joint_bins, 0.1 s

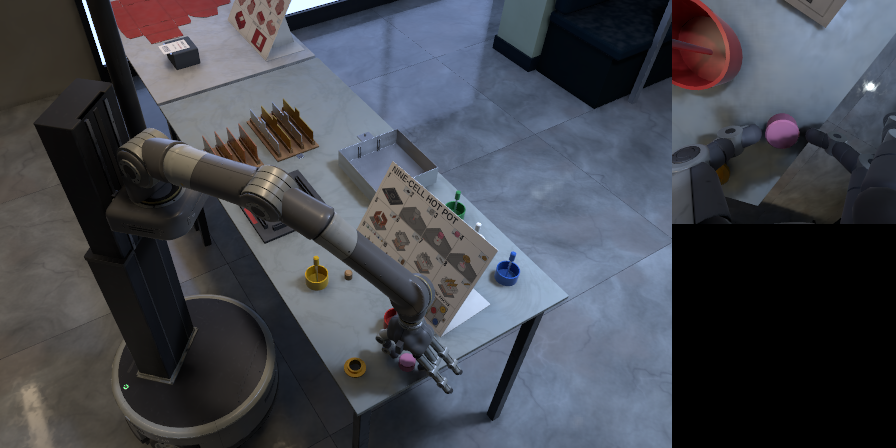R joints 20 74 14 54 -34 59 -3, 774 -175 821, 6 -2 -100, 95 -32 6, 56, tips 0 -41 164, 30 124 157, 0 38 166, -30 125 157. Torso joints 844. Base. Camera 779 -1010 2199, -16 67 -73, 97 23 0

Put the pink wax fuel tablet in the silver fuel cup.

128 128 128 128 128 128 128 83 128 132 123 128 128 128 128 124 124 128 128 128 128 128 128 128
